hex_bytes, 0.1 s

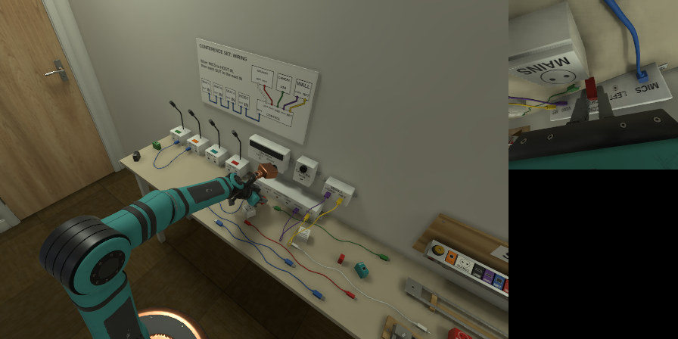R 84 836 765, 65 68 34, -47 0 88, 15. Base. Camera 880, 3 65 76, 100 -5 0

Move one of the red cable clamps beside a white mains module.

82C7E47FA7BC7FC7CEFFF800800800
